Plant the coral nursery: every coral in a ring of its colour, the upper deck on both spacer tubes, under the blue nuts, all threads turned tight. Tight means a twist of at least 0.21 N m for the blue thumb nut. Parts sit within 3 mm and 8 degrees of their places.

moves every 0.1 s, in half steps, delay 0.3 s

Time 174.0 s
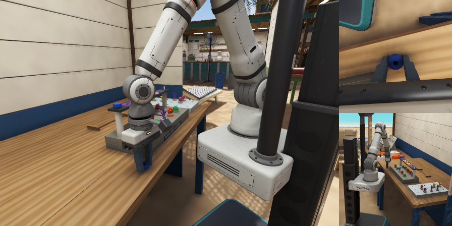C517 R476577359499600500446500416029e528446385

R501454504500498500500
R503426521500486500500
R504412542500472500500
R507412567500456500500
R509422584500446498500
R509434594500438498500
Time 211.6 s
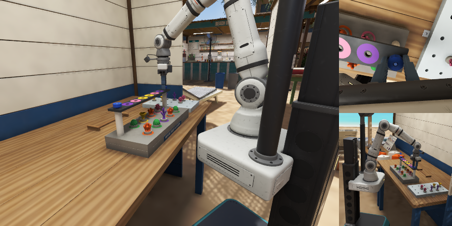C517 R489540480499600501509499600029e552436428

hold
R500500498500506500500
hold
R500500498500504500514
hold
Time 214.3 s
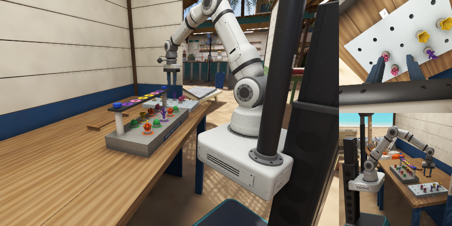C517 R501543530500600500431500573042e546447455

R510528545502470500500
R505512522502484500500
hold
hold
hold
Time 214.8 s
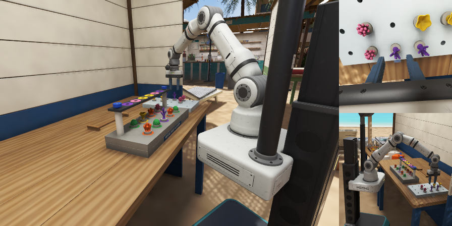C517 R505553548500600501409500541042e544458471

hold
R500522498
R500544498
R500568500
R500574500
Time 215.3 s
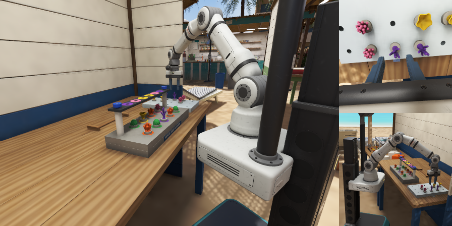C517 R505554547500600501409499540042e544458471

R502564499
R502544499
R500520500
hold
R500500500
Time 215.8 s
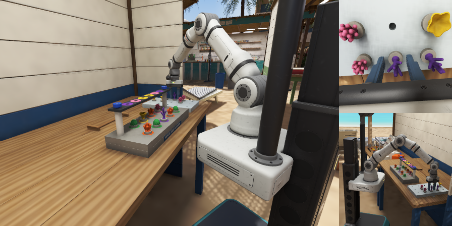C517 R506570547500600501409499540042e541464475

R500500500500500500485
hold
hold
hold
hold
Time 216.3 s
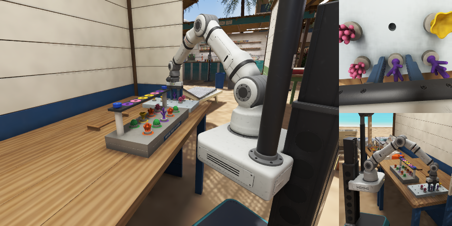C517 R505572547500600501409500540030e541464476

R500498500500500500497
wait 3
R500480500
R499458498
R494432488
R486416474
R475412451
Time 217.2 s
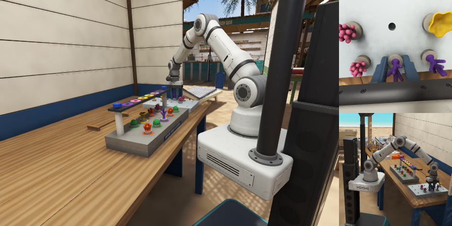C517 R505567547500600501409499540029e542463474

R465420430
R459434414
R456444407
R455454401
R458460398
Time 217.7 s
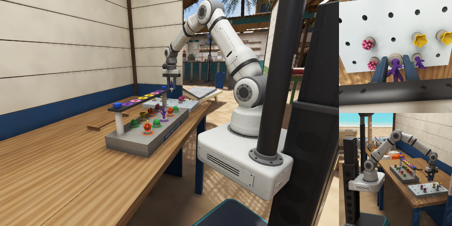C517 R498547533500600501409499541029e543451460

R459464396
R461468394
R462472392
R464476391
R466478389
